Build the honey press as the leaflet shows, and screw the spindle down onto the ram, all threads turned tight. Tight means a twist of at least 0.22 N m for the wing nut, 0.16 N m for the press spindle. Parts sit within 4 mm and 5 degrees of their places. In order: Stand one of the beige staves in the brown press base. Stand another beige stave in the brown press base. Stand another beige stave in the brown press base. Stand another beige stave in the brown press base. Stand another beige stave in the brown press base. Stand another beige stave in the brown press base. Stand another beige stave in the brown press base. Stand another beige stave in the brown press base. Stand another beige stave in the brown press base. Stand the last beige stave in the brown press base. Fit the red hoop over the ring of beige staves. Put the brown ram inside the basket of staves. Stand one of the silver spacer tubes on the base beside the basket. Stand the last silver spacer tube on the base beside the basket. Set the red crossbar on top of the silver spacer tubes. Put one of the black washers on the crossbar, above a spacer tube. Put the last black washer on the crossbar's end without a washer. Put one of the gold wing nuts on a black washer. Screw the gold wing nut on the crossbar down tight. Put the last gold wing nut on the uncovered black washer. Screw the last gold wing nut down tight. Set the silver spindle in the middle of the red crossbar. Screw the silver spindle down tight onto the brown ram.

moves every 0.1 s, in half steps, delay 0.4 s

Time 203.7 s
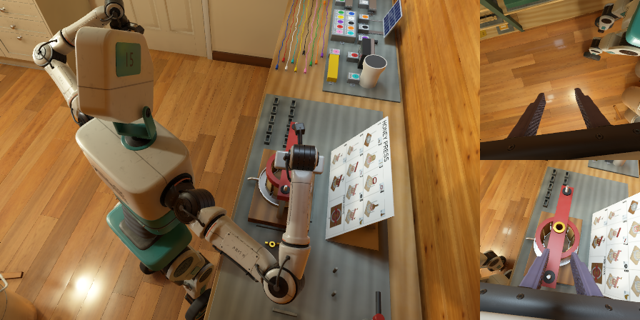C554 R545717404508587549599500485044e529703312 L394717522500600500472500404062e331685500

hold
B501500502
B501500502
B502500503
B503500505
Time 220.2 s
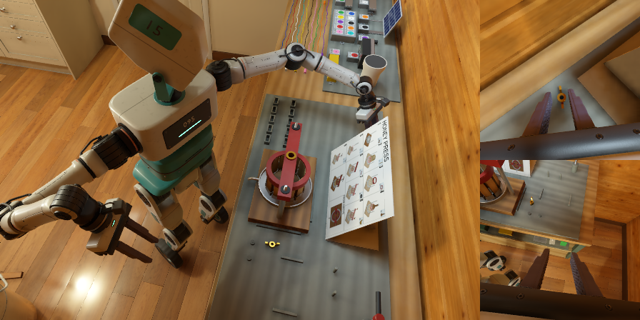C554 R443717335549587492485500401044e350703350 L649779484538587467434500425034e554703527

hold
hold
L500508498
L502518498
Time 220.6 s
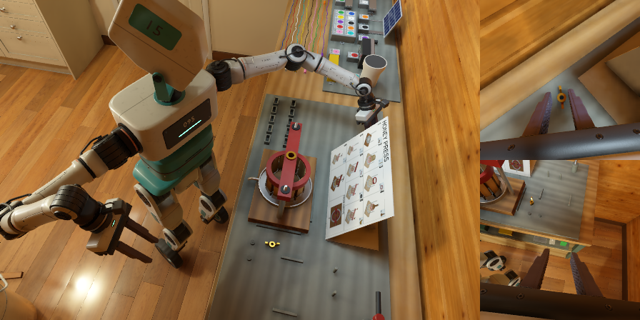C554 R443717335549587492485500401044e350703350 L649781484538586467434500425034e554703527

L503530495
L501536496
L500530498
L500520500
L500510500
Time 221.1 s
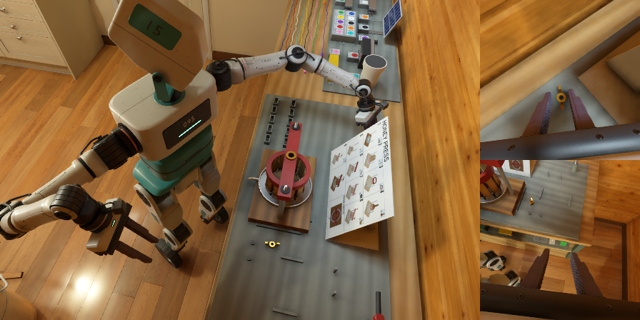C554 R443717335549587492485500401044e350703350 L649783483538586467434500425034e554704526

L500504500
hold
L500500500500500500466
hold
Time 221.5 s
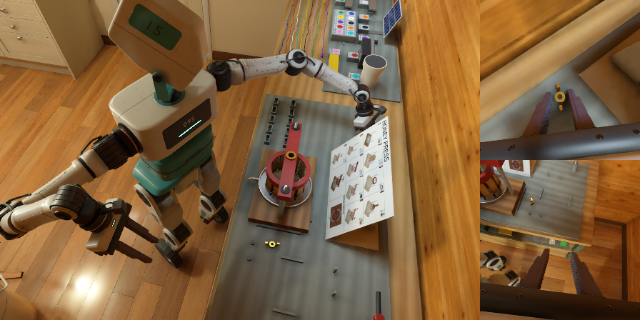C554 R443717335549587492485500401044e350703350 L649789483538586467434500425034e555707524

hold
hold
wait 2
L500498500
L500488500
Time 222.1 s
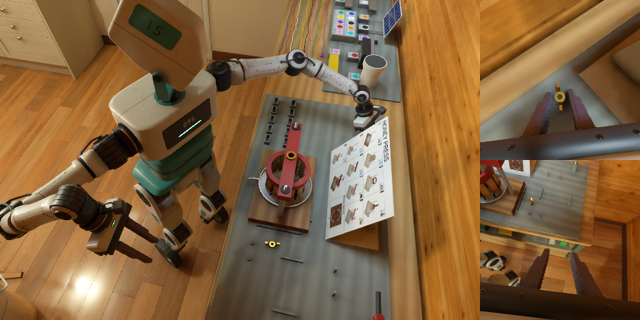C554 R443717335549587492485500401044e350703350 L649790483538586467434500425026e555708524

L498474500
L495450503500506500500
L487430505500514500500
L465420508500522500500e482464545
L445420510500528500500
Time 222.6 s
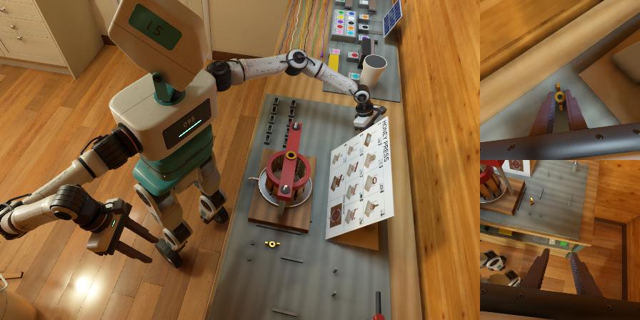C554 R443717335549587492485500401044e350703350 L649789483538586467434500425021e555707524

L428426510500530500500
L421430506500532502500
L418434500498532502500
L413438497498532502500
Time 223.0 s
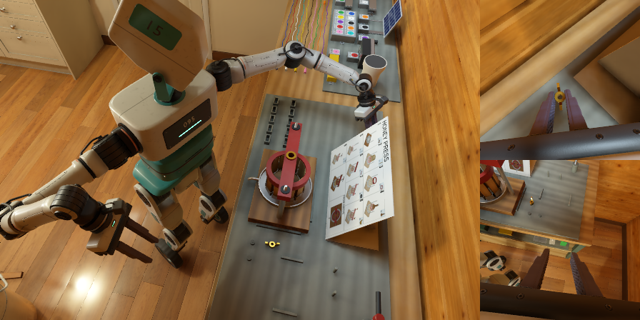C554 R443717335549587492485500401044e350703350 L645775484535586464427501432021e552701531

L410442494500532502500
L409444488500532502500
L408446484500532502500
L408448482500532502500
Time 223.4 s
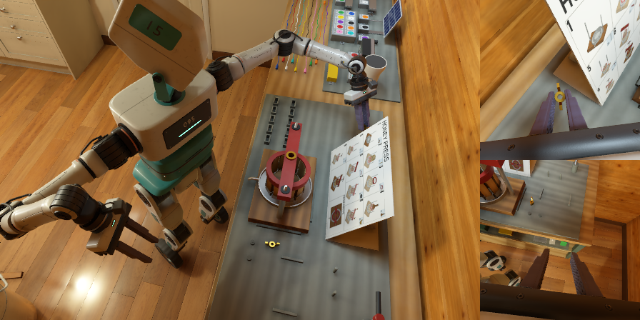C554 R443717335549587492485500401044e350703350 L629759485526586457413501450021e543700546

L409450478498530502500
L408452476498526502500
L410454473
L411454469500504502500
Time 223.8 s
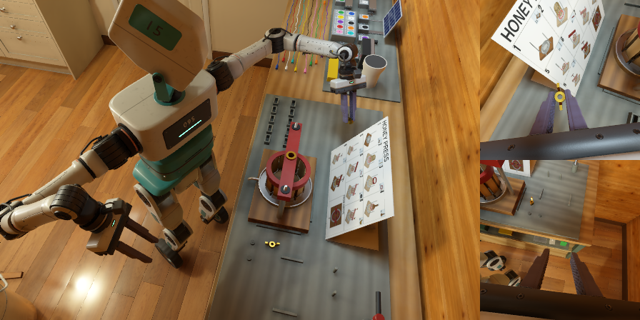C554 R443717335549587492485500401044e350703350 L609746483515586452404501472021e536704554

L412454467
L412456463
L411458461
L415460460
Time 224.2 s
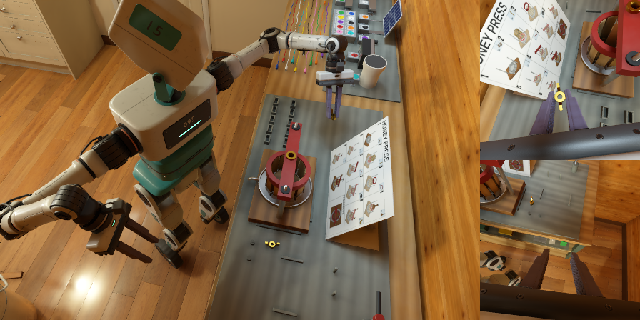C554 R443717335549587492485500401044e350703350 L589736478507586450401501489021e532706557

L421466460
L430474463
L451488474
L474502485
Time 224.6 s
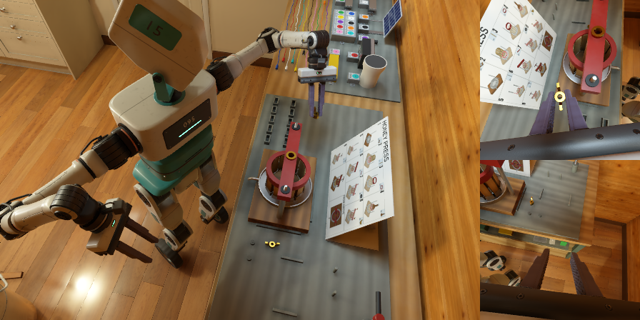C554 R443717335549587492485500401044e350703350 L570726470507587450401501489021e531706558

L490514492
L498518498
L500512500
hold
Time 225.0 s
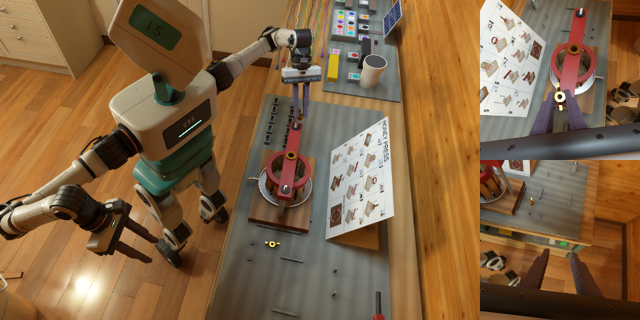C554 R443717335549587492485500401044e350703350 L555720462506587451401501489021e534703556

hold
hold
L500500500
L500502500
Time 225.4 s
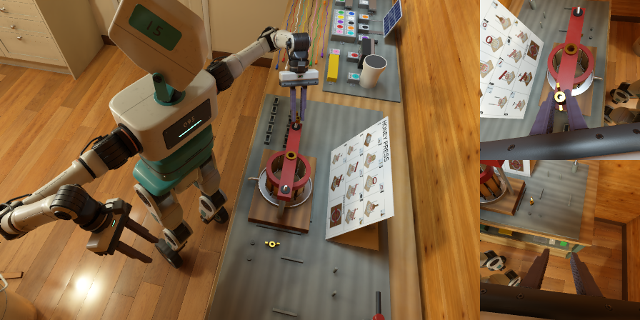C554 R443717335549587492485500401044e350703350 L554723461505586450401500489021e533704557

hold
L498504498
L498506498
L500510500
L500512500
L500510500
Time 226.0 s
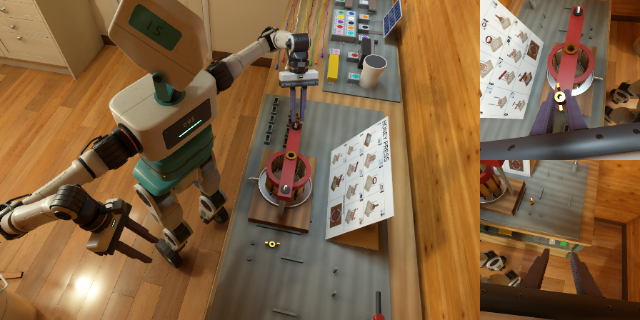C554 R443717335549587492485500401044e350703350 L554724461506587450401500489021e533704557

L498510500
L498512500
L500512500
L502510500
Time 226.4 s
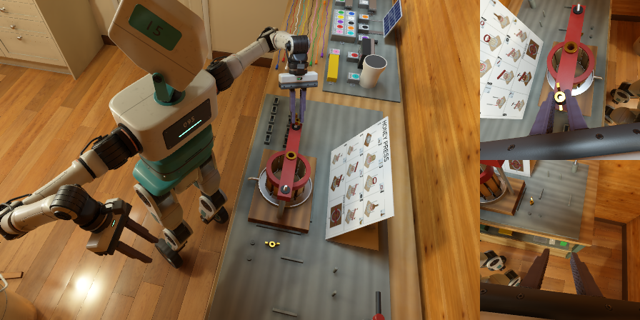C554 R443717335549587492485500401044e350703350 L554726461506587450401500489021e532705558

L500510500
L500512500500504500500
L500500500500500500500
hold
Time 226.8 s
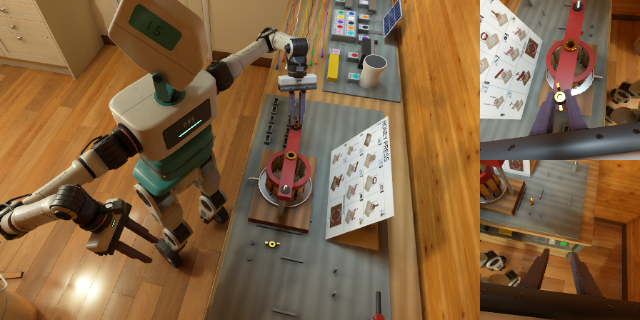C554 R443717335549587492485500401044e350703350 L553728461505587450401500489021e531706558

hold
hold
hold
hold
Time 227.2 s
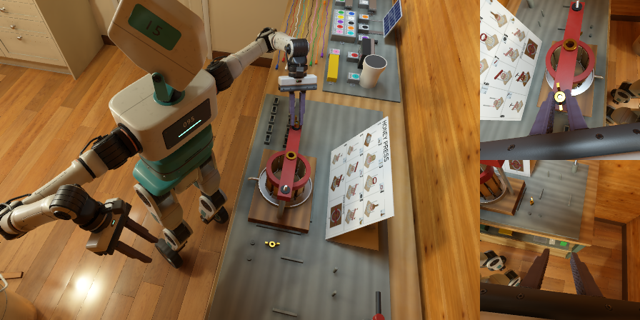C554 R443717335549587492485500401044e350703350 L553729461505586450401500490021e531706559

L500500500500516500500
L500502500500530500500
L500502500502536500500
L500502498502536500500
L500502498500536500500
